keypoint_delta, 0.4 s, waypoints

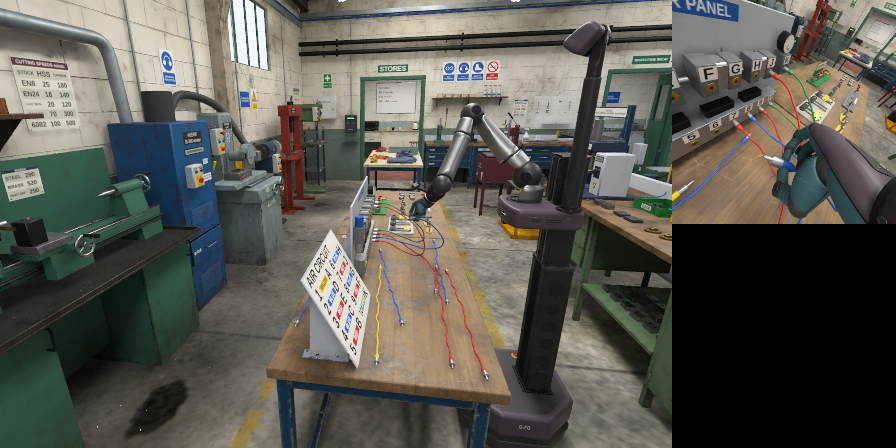R 350 514 1616, -29 96 -5, -16 0 99, 2, tips 18 35 105, 20 58 108, 6 46 62, -10 43 55, -22 42 50. Base. Camera 709, -1 31 95, 100 2 0

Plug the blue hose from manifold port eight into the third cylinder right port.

R419481562495501529508501520t501510495i501490494m500499501r500499501l500500500 B500500500
